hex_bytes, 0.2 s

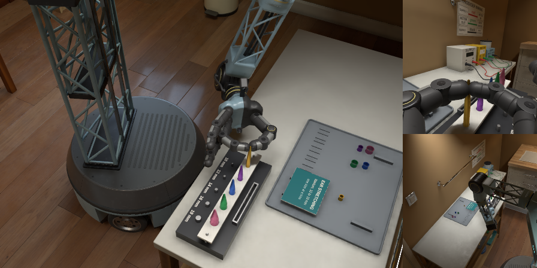R 110 759 624, 10 -7 -99, -100 0 -10, 0, tips 0 -13 158, 30 94 176, 0 8 160, -30 99 175. Base. Camera 881, 0 75 66, 100 0 0

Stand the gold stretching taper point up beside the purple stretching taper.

7BA8017F8800800800FFF800800800800800800800800800800800800800800800
